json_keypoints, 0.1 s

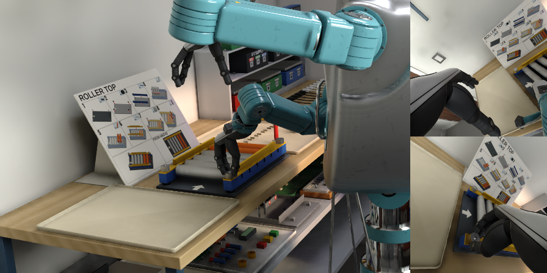R 412 -50 70, 0 1 -100, 80 -59 0, 17, tips 12 30 124, 22 62 125, 4 61 125. L 412 88 336, 0 0 -100, -100 0 0, 96, tips 15 12 123, 21 -106 124, 4 -106 125. Base. Camera -131 1557 623, 34 -90 -26, -94 -33 -8
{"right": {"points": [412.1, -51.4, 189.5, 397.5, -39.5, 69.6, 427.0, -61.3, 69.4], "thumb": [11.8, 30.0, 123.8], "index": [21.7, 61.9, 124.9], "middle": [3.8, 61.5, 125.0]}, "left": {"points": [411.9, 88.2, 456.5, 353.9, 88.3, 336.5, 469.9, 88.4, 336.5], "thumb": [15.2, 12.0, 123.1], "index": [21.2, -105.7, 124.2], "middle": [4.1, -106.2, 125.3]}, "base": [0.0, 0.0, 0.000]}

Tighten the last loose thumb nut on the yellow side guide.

{"right": {"points": [412.5, -50.6, 188.7, 404.3, -43.3, 68.7, 420.4, -57.7, 68.7], "thumb": [22.3, 47.6, 118.5], "index": [19.8, 53.3, 121.7], "middle": [4.2, 56.3, 123.1]}, "left": {"points": [412.2, 88.6, 456.3, 354.2, 88.7, 336.3, 470.2, 88.8, 336.3]}, "base": [-0.1, 0.0, 0.000]}
